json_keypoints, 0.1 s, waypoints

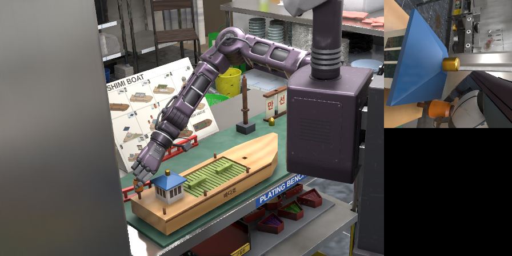R 532 80 944, 58 28 -77, -42 91 1, 12, tips 13 21 105, 12 55 106, 6 37 56, -9 34 50, -18 34 45. Base. Camera -238 1085 1673, 46 -78 -42, -88 -47 -7
{"arm": {"points": [462.4, 46.8, 1036.4, 538.5, 65.6, 944.1, 525.1, 94.7, 944.5], "thumb": [13.0, 21.0, 105.0], "index": [12.4, 54.9, 105.9], "middle": [5.8, 36.6, 55.6], "ring": [-8.6, 34.5, 49.8], "little": [-18.1, 33.8, 45.0]}, "base": [0.0, 0.0, 0.000]}

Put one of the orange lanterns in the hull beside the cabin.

{"arm": {"points": [461.7, 47.7, 1029.2, 535.4, 71.8, 937.0, 527.0, 90.0, 937.3], "thumb": [12.9, 28.4, 103.4], "index": [13.0, 48.1, 104.5], "middle": [5.7, 36.6, 56.8], "ring": [-8.8, 34.7, 49.6], "little": [-17.7, 33.8, 45.0]}, "base": [0.1, 0.3, 0.000]}
